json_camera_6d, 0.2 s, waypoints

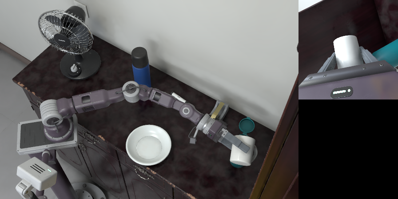R 346 189 1468, 79 58 -22, 5 29 95, 78. Camera 1556, -6 -57 -82
{"arm": {"position": [0.346, 0.189, 1.468], "rotation": [-0.613, 0.763, -0.203, 0.050, 0.294, 0.955], "gripper": 0.078}}

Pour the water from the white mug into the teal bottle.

{"arm": {"position": [0.346, 0.187, 1.468], "rotation": [-0.624, 0.730, -0.280, 0.025, 0.376, 0.926], "gripper": 0.068}}
